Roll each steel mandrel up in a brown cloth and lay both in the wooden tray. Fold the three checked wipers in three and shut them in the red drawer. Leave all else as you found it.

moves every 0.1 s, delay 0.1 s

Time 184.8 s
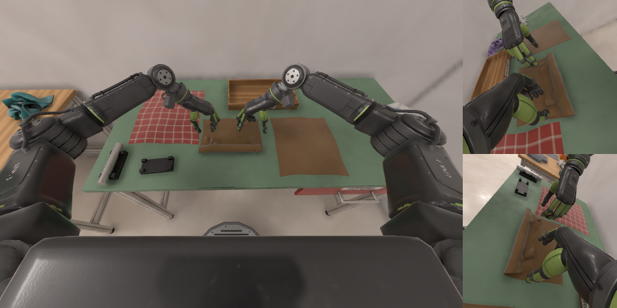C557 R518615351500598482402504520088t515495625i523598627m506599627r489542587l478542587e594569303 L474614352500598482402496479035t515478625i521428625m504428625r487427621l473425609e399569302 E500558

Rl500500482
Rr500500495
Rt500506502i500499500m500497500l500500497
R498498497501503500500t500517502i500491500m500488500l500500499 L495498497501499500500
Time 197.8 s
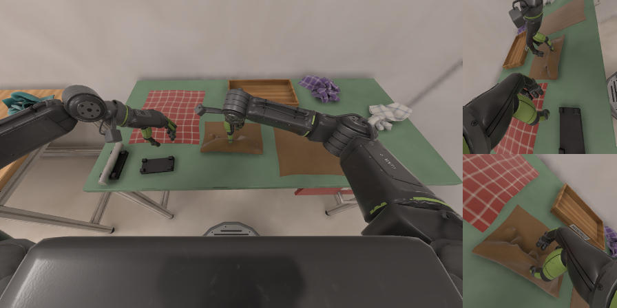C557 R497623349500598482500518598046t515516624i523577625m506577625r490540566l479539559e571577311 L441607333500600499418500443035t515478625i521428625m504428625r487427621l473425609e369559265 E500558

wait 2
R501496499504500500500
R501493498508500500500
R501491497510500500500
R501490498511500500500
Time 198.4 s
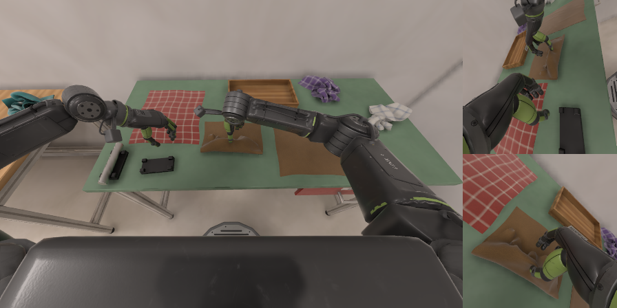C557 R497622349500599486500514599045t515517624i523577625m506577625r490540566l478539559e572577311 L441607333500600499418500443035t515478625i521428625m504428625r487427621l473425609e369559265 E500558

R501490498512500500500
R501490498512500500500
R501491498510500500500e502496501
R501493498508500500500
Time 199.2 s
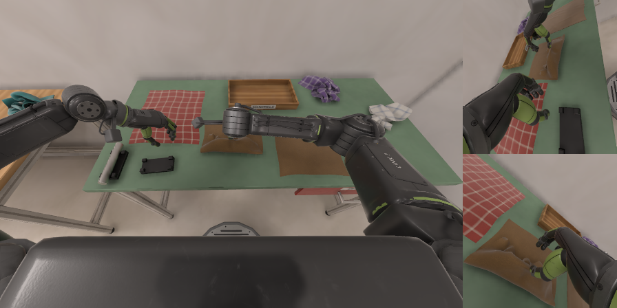C557 R497616350500599513500487599045t515517624i523577625m506577625r490540566l478539559e574576311 L441607333500600499418500443035t515478625i521428625m504428625r487427621l473425609e369559265 E500558

Rt505502501i501504500m500501500
Rt528515499i502520499m500513503r500499505l500500501
Rt549537487i502541491m500539500r498509534l500500516
Rt547556469i502553478m499559488r493551553l493522540
Rt519564457i501540477m498556476r493596529l483565535
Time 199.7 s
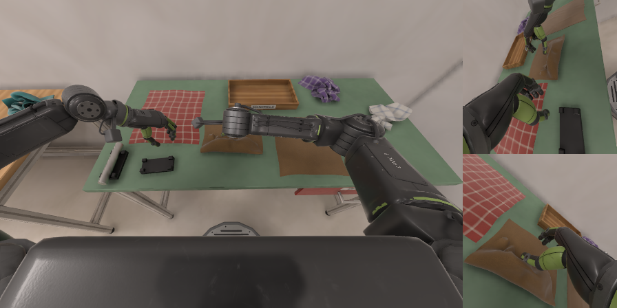C557 R497616350500599513500487599050t545532623i525599624m507594628r490539578l479538564e574576311 L441607333500600499418500443035t515478625i521428625m504428625r487427621l473425609e369559265 E500558

Rt491552462m498534478r495587499l479576510
Rt485529479i500509491m499515488l486554488
Ri500505495m499505495r500513490l498520487
Rt494503499m500502498r500508492l502507493
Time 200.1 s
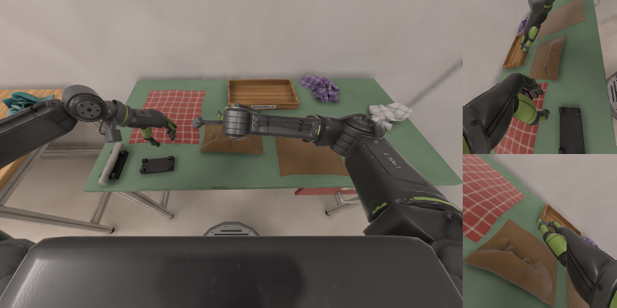C557 R497616350500599513500487599030t560601575i526641599m505653603r483638605l458616592e574576311 L441607333500600499418500443035t515478625i521428625m504428625r487427621l473425609e369559265 E500558

R501503494503500500500i500502498r500506493l502506494
R500510486507500500500m500499500l500504496
R499517479510500500500t500501499
R498522474512500500500m500499500
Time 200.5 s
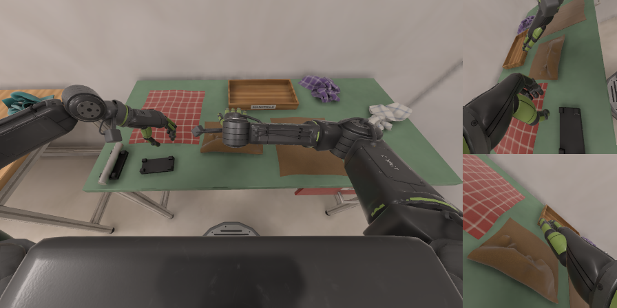C557 R497619346500598520500480598028t555603575i526643597m504649607r483644598l460623585e574578310 L441607333500600499418500443035t515478625i521428625m504428625r487427621l473425609e369559265 E500558

R498524472513500500500m500505494
R498524472513500500500e492520492
R498522474512500500500e490518493
R498520476511500500500e490518492
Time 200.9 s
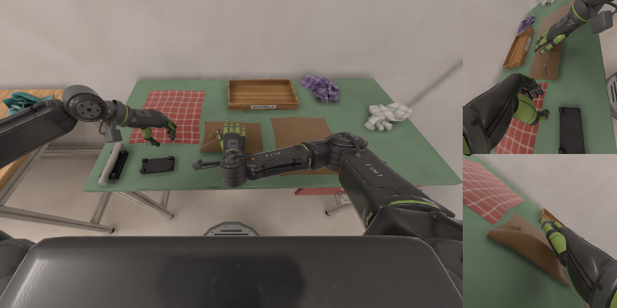C557 R495629336500592538500462592027t556604574i526643597m504650607r483644597l460623585e572587307 L441607333500600499418500443035t515478625i521428625m504428625r487427621l473425609e369559266 E500558

R500514483508500500500e493513493
R500506492
L501499499
hold
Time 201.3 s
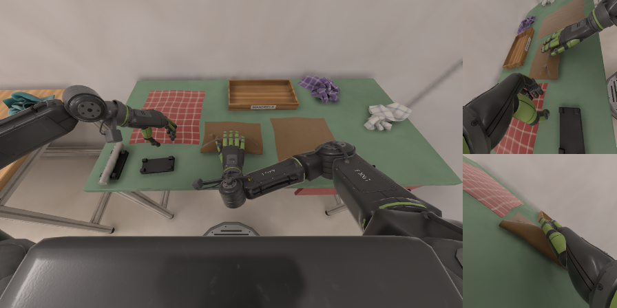C557 R495634330500588547500453588028t556604574i526643597m504650606r483644597l460623585e569592304 L441607333500600499418500443035t515478625i521428625m504428625r487427621l473425609e369559266 E500558

hold
R501502498
R501505497
R501508497
R501509497
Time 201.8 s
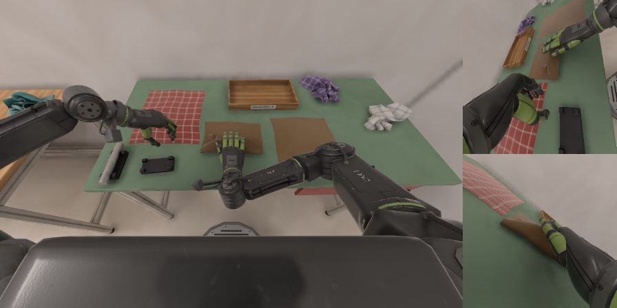C557 R495635330500589547500453589028t556604574i526643597m504650606r483644597l460623585e569593304 L441607333500600499418500443035t515478625i521428625m504428625r487427621l473425609e369559266 E500558

R501509497
R501509497
R501508497
R501507498
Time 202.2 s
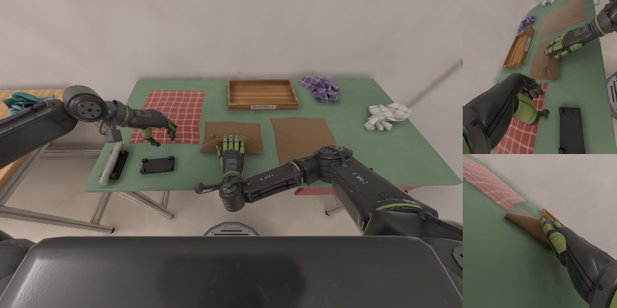C557 R495639329500589547500453589028t556604574i526643597m504650606r483644597l460623585e569595302 L441607333500600499418500443035t515478625i521428625m504428625r487427621l473425609e369559266 E500558

R501503498
hold
R501499499
hold
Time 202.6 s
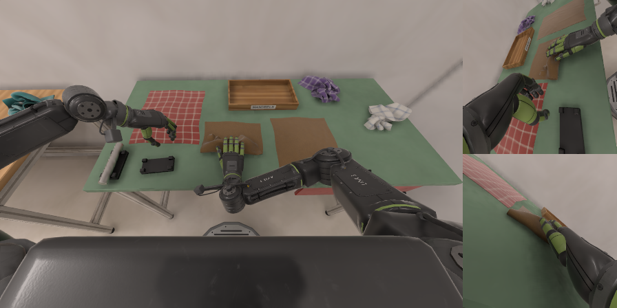C557 R495641329500589547500453589028t556604574i526643597m504650606r483644597l460623585e569596301 L441607333500600499418500443035t515478625i521428625m504428625r487427621l473425609e369559266 E500558

hold
R501501499
R501503499
hold
Rm500500499
Rm500500499
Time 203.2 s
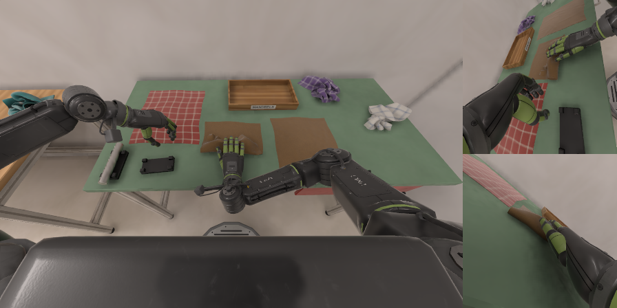C557 R495642329500588547500453588028t556604574i526643597m504651605r483644597l460623585e569597301 L441607333500600499418500443035t515478625i521428625m504428625r487427621l473425609e369559266 E500558

Rm500501498
Rm500501497
R501502499m500501496e498498502
R501504499m500502495
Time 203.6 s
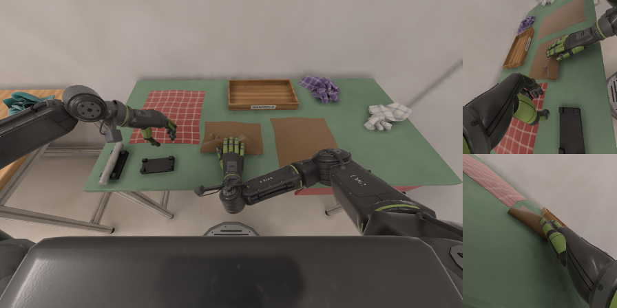C557 R495642329500588547500453588028t556604574i526643597m504651605r483644597l460623585e569597301 L441607333500600499418500443035t515478625i521428625m504428625r487427621l473425609e369559266 E500558

Rm500504493
Rm500502498
hold
hold
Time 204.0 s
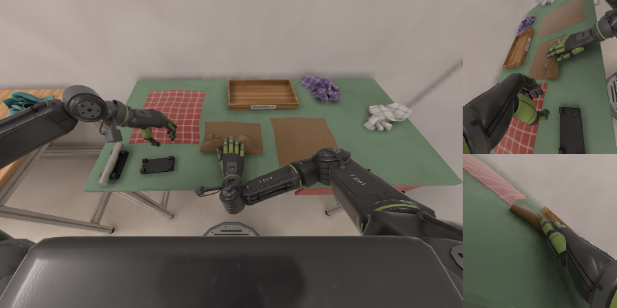C557 R495643328500588547500453588030t556604574i526644596m504654600r483645597l460623585e569597301 L441607333500600499418500443035t515478625i521428625m504428625r487427621l473425609e369559266 E500558

R501501499i501499501m500500501
R501503499m500500501
hold
hold
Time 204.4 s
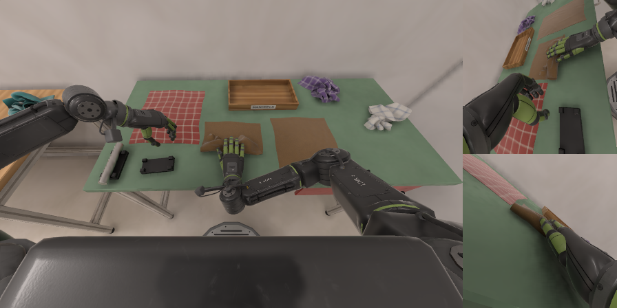C557 R495644329500588547500453588030t556604574i527644595m504654601r483645596l460623585e569597301 L441607333500600499418500443035t515478625i521428625m504428625r487427621l473425609e369559266 E500558

Ri500498503r499499502
hold
Ri500497504
R501501496r500498503
R501501492
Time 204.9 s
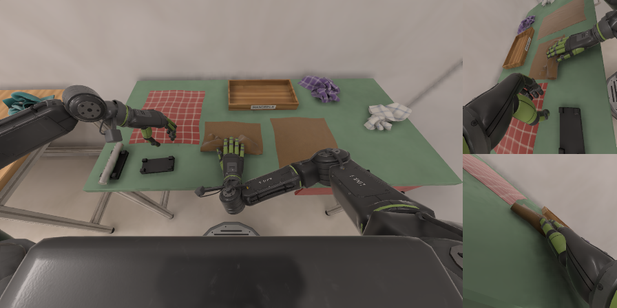C557 R495644329500588547500453588030t556604574i527645595m504654602r482646596l460623585e569597301 L441607333500600499418500443035t515478625i521428625m504428625r487427621l473425609e369559266 E500558

R501501489i500496504r500497503
R501501489i500496505r500499502
R501501490r500498502
R500501490i499495506r500497504
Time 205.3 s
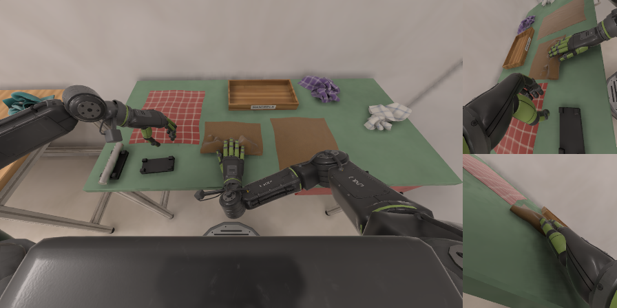C557 R495644326500588548500452588030t556604574i527645595m504653602r482646596l460623585e568598300 L441607333500600499418500443035t515478625i521428625m504428625r487427621l473425609e369559266 E500558

R500502489r500496504
R501502489
R501502490i500496505r500498501e498502500
R501502491i500496505r501497503e497501500
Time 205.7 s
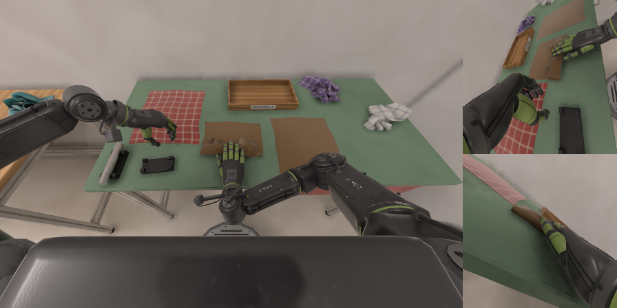C557 R495643322500588548500452588030t556604574i526644596m504654601r482645597l460623585e567600299 L441607333500600499418500443035t515478625i521428625m504428625r487427621l473425609e369559266 E500558

R501502494i500495505
Ri500497503
Ri500496503m500498502
Ri500496504
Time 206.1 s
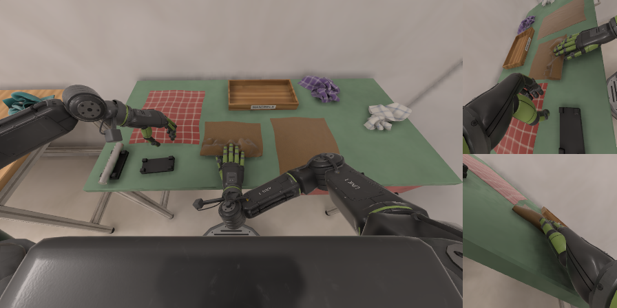C557 R495643319500588548500452588030t556604574i526643597m504654601r482644598l460623585e567600299 L441607333500600499418500443035t515478625i521428625m504428625r487427621l473425609e369559266 E500558

hold
R501501496
R501501492m500498503
R501501490
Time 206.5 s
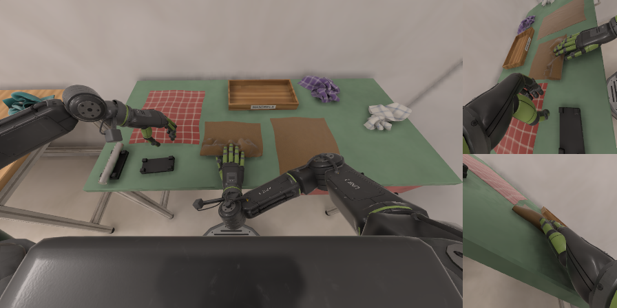C557 R495643319500588548500452588029t556604574i527642598m504654601r483644598l460623585e566600299 L441607333500600499418500443035t515478625i521428625m504428625r487427621l473425609e369559266 E500558

R501501491m500497503r500500501
R501500491i501500500m500496504r500502499
R501499490i500503497r500502498e500507494
R501499491i500503496e502509492
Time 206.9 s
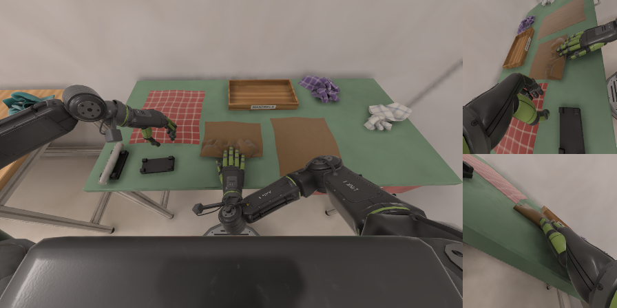C557 R495644315500588547500453588028t556604574i527640601m504654601r483644599l460623585e566602298 L441607333500600499418500443035t515478625i521428625m504428625r487427621l473425609e369559266 E500558

R501499491i500503497m500499501e502508492
R501498491m500502499r500499500e501508492
R501499492m500502498r500499500e501508492
R501499495r499503496
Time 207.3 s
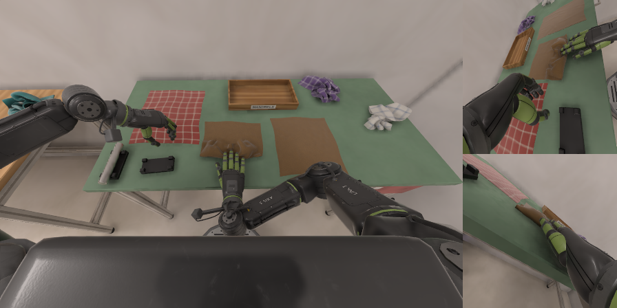C557 R495643312500588547500453588028t556604574i527644597m504651604r483642601l460623585e567605294 L441607333500600499418500443035t515478625i521428625m504428625r487427621l473425609e369559266 E500558

Rm500502498r499505494
Rm500503497
hold
Rm500502497
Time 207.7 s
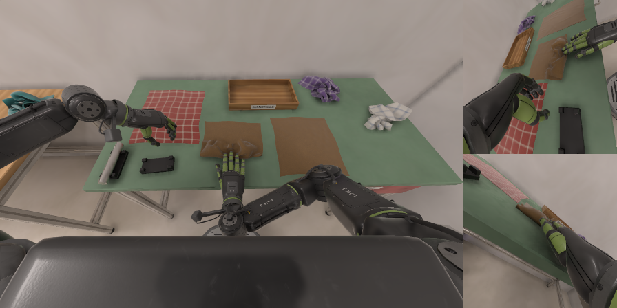C557 R495643310500589546500454589029t556604574i527644597m504653603r483642601l460623585e567606293 L441607333500600499418500443035t515478625i521428625m504428625r487427621l473425609e369559266 E500558

R500495501m500501498r500499500
R500492504m500499500r500503496e502501498
R500494508e504502496
R500499510e505502496
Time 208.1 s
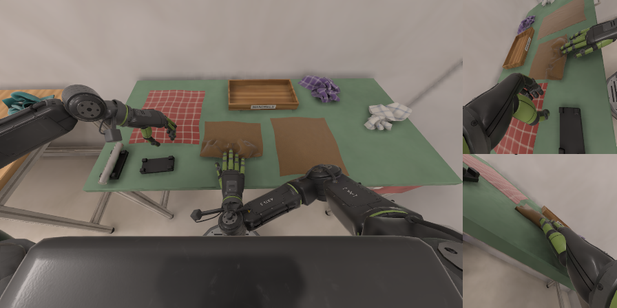C557 R495642311500588547500453588030t556604574i527644597m504654601r483640603l460623585e567606293 L441607333500600499418500443035t515478625i521428625m504428625r487427621l473425609e369559266 E500558

R500503509e504503495
R501505505e503505494
Rr500499500
R501500500r500503496
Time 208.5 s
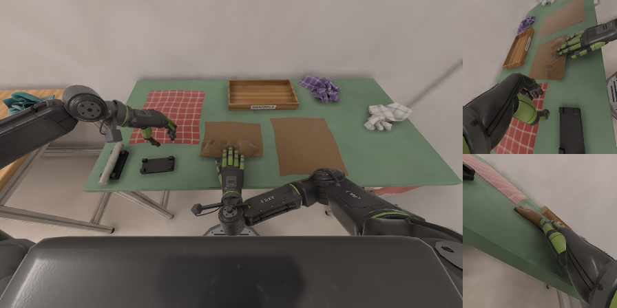C557 R494643315500589546500454589029t556604574i527644597m504653602r483642601l460623585e569608291 L441607333500600499418500443035t515478625i521428625m504428625r487427621l473425609e369559266 E500558

hold
hold
R501500503
R501500506r499503496
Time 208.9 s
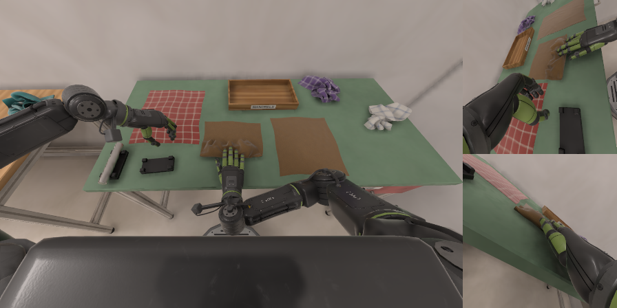C557 R495643315500589547500453589030t556604574i527644597m504653601r483642601l460623585e569608291 L441607333500600499418500443035t515478625i521428625m504428625r487427621l473425609e369559266 E500558

R501500508m500500501
R501500508m500499502
R501500509r500499500
R501500509r500503495
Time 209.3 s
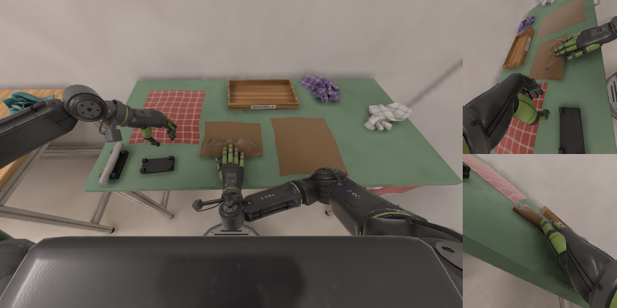C557 R495643319500588547500453588030t556604574i527644597m504655600r483642601l460623585e570607291 L441607333500600499418500443035t515478625i521428625m504428625r487427621l473425609e369559266 E500558

R501500508m500497503r500500499
R501500507m500497503r500504493
R501500504m500497504r499505492
Rr499505492
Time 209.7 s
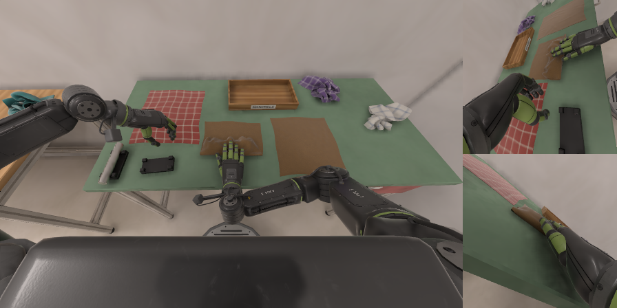C557 R495643323500588547500453588030t556604574i527644597m504654601r483642601l460623585e570606292 L441607333500600499418500443035t515478625i521428625m504428625r487427621l473425609e369559266 E500558

Rr500501497
Rm500496505r500499500
R501500500
R501500503r500499500
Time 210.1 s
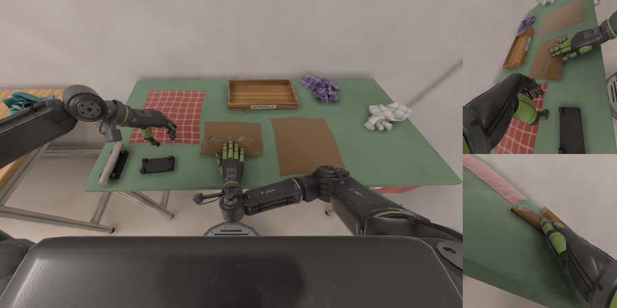C557 R495643323500588547500453588030t556604574i527644597m504655600r483643600l460623585e570606292 L441607333500600499418500443035t515478625i521428625m504428625r487427621l473425609e369559266 E500558

R501501506m500496504r500503495
R501501508r500500499
R501502509m500495504r499504494
R501502509r500501497e500495505
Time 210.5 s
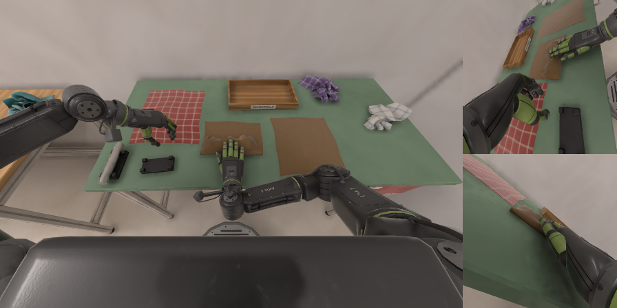C557 R495643326500588548500452588030t556604574i527644597m504654601r483643600l460623585e571606293 L441607333500600499418500443035t515478625i521428625m504428625r487427621l473425609e369559266 E500558

R501502509r500501497
R501502508m500496505r499501496
R501502507i500499501r499501495
R501501504r499502493
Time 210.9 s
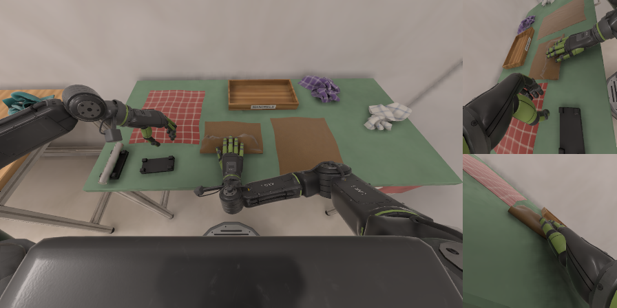C557 R495643329500588548500452588030t556604574i527645595m505653601r483646597l460623585e571604294 L441607333500600499418500443035t515478625i521428625m504428625r487427621l473425609e369559266 E500558

R501501501r500501497
Ri499497503m499496504r500499502
Rr500498505
Rr500498505
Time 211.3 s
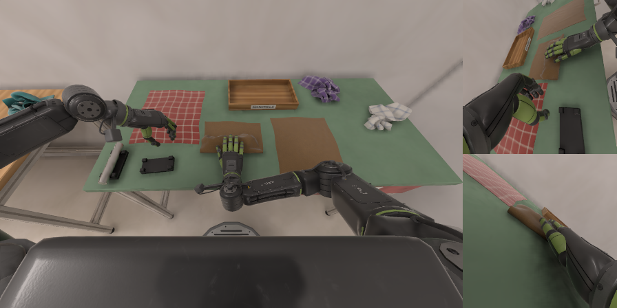C557 R494643331500588548500452588030t556604574i527645595m504653602r482647592l460623585e571604295 L441607333500600499418500443035t515478625i521428625m504428625r487427621l473425609e369559266 E500558

Ri500497503
Ri500497504m500497504
Ri500497504
Rr501499502
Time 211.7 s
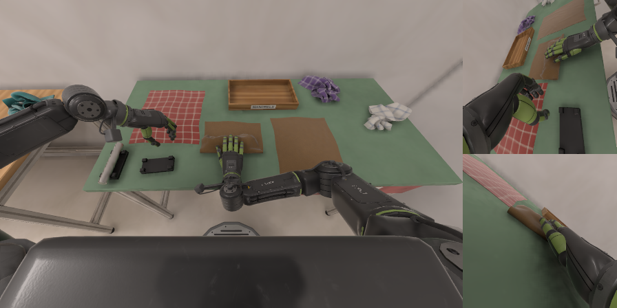C557 R494643331500588548500452588029t556604574i527644595m504653602r482646596l460623585e571604295 L441607333500600499418500443035t515478625i521428625m504428625r487427621l473425609e369559266 E500558

Ri500496504
Lt504498500i500495501m500499500
Ri499496504m500497503r500498502 Lt528486498i501479500m500487503r500495501
Ri499496505 Lt547465486i503455491m500461502r499478502l497491499
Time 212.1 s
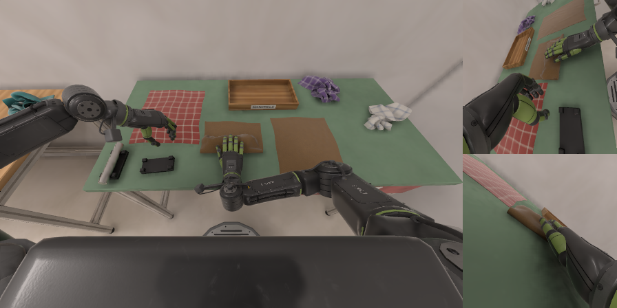C557 R494643331500588548500452588030t556604574i527644596m504653603r483646597l460623585e571604295 L441607333500600499418500443035t515478625i521428625m504428625r487427621l473425609e369559266 E500558

Lt546447469i505443478m500443492r497457496l493477494
Rm500498502 Lt519439457i504457477m500442478r496445483l490463485
Rr499498503 Lt493451464m500465481r497458480l492468483
Rm500499502 Lt486472479i501492492l495478483
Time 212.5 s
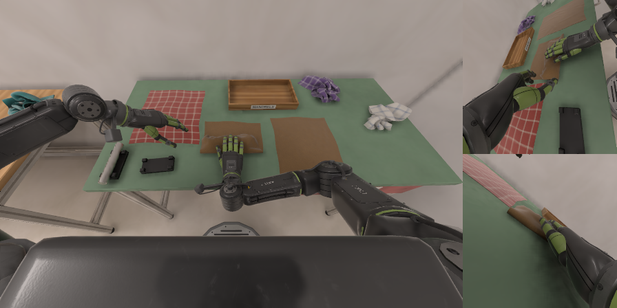C557 R494643331500588548499452588029t556604574i527644596m504652603r483645597l460623585e571604295 L441607333500600499418500443042t572425595i526367607m504368619r484382618l466400603e369559266 E500558

Ri499495505 Lt491490493i501494494m500492492r499490491
Rm500499502r500498502 Lt494497499m500493493r499493493l498495494
Rr500497502 Lt496498500
R501501499m500498501r500498501 L501501499502499498500
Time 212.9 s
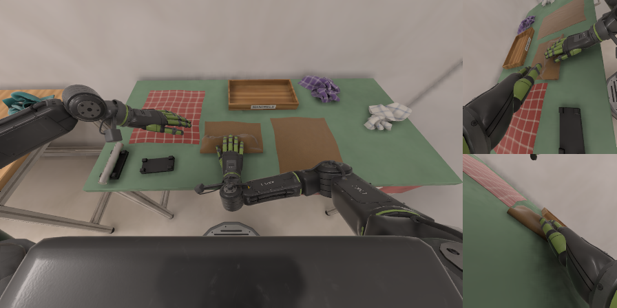C557 R494643331500588548500452588029t556604574i527644596m505653603r482645597l460623585e571604295 L441607333500600499418500443029t558397575i527357597m504349604r482358600l461378586e369559266 E500558

R502499499m500499500r500498502 L500504498504498496500r500499499
R502497499498499500500m499498500 L500507498505497495500
R502496499i499496504m499498500r500500501 L500508498505497494500
R502495499i499498503m500501497r500501499 L500508498506497493500
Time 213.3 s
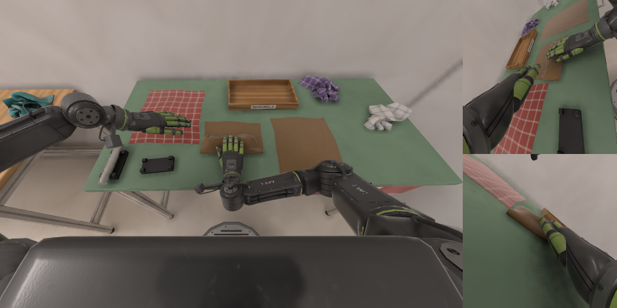C557 R495642331500588548499452588028t556604574i527642598m504652605r482644599l460623585e571603295 L441609333505600504420507440029t555396575i527356597m504346602r482355598l460378585e368559262 E500558

R502494499499499501500m500503497 L501508497507497493500
R502493500i500500501m500501500 L501509497507496492500
R502493500500499500500i501502498m500501500 L501510497507496492500
R502493499500499500500i501503497 L502512497508496492500
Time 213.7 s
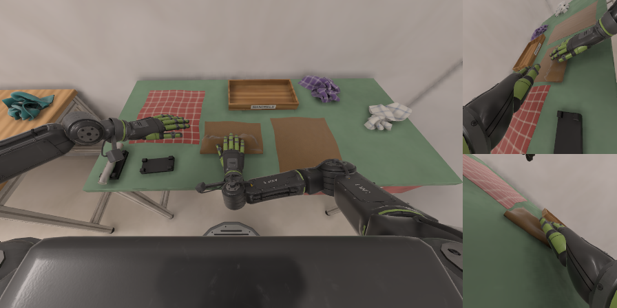C557 R495640331499589546498453589028t556604574i526641601m504653602r482644598l460623585e573602295 L441613333516598514425521438029t555396575i527356597m504346602r482355598l460378585e366558256 E500558

R503494500500498500500i500500499 L502512498508496491500
R504494500 L502512498508496491500
R504495500500499500500i500502498 L503512498508496491500
R504496500500498500500 L504510497505496494500
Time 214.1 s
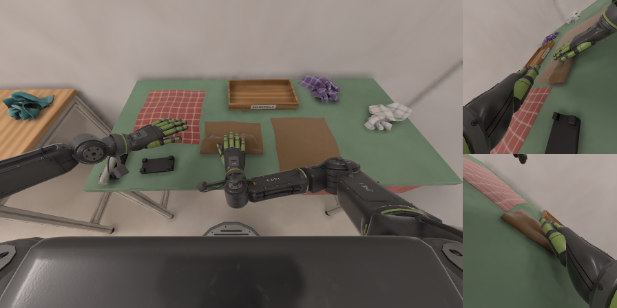C557 R496638331498589546496454588028t556604574i526641599m504653602r482644598l460623585e575601296 L442618333528592526432538437029t555396575i527356597m504346602r482355598l460378585e365558252 E500558

R505497500500496500500 L504507499503497497500
R505498499500495500500i500501498e511492502 L507505499502498499500e501512498
R505499500500495500500e511492502 L507505499501497500500e501518496
R510498502501493501500e519488500 L513507499500496500500e505527495
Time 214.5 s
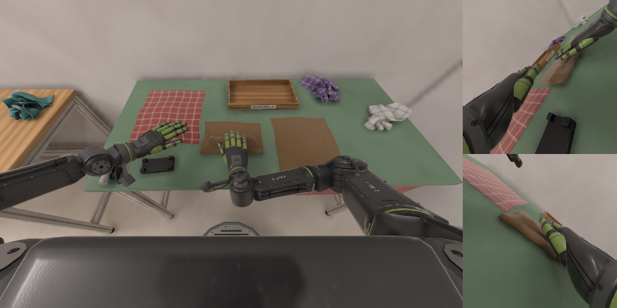C557 R497637331496589546492454588030t556604574i527644597m504653602r482644598l460623585e579599296 L443622333533589532438546437029t555396575i527356597m504346602r482355598l460378585e366561251 E500558

R517497503501489501500i500501498 L520509501501494500500e509538497
R522497504500487500500i500501498 L526510503501493500500e515548498
R524497504500488500500 L529510504500493500500e520551499
R522497504500488500500 L530510504500494501500
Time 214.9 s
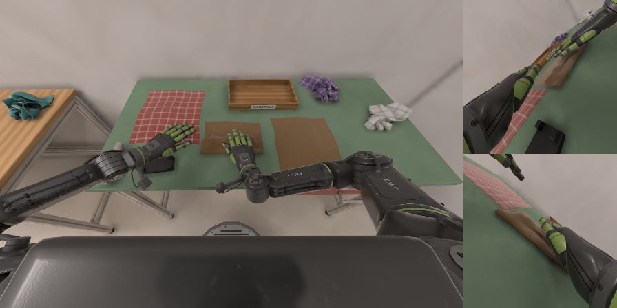C557 R502636332490588546481453586029t556604574i526642599m504653602r482644598l460623585e591592295 L450626333531588535443547433029t555396575i527356597m504346602r482355598l460378585e370577249 E500558

R519498504500488501500 L530511503501494501500
R516500504499490501500 L529511502501495500500
R513500503500492500500 L527511501501495500500
R510501503500494500500 L526511501500495500500
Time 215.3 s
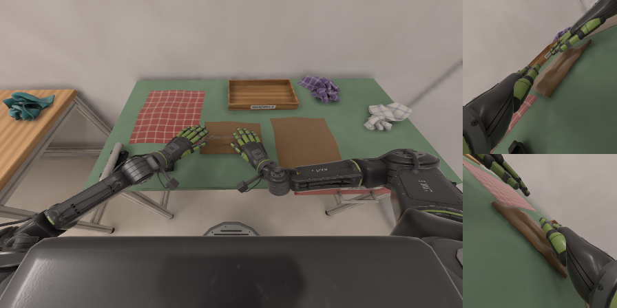C557 R511636335481588543464453581028t556604574i526641600m504653602r482644598l460623585e603583291 L463631336527588538450547427029t555396575i527356597m504346602r482355598l460378585e380597249 E500558

R508503503500495500500 L526510501500496500500
R507504502500495500500 L525510500500497501500
R506504501500496500500 L522510500500497501500
R503502500 L515506499501498500500
